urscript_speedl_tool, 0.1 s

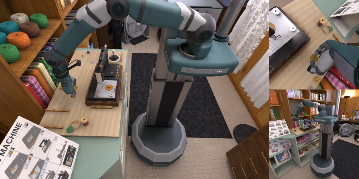R -323 631 562, -2 79 61, 3 61 -79, 13, tips 17 27 107, 17 65 108, 6 45 62. Base. Camera 1606, 2 75 66, 100 -2 0

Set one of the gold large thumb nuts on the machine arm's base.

speedl(in_tool([0.033, -0.044, 0.018, -0.01, -0.38, -0.55]), a=5)
rq_move(255)
set_thumb([0.000, 0.000, 0.000])
set_index([0.000, 0.000, 0.000])
set_middle([0.000, 0.000, 0.000])
set_base([0.000, 0.000, 0.00])
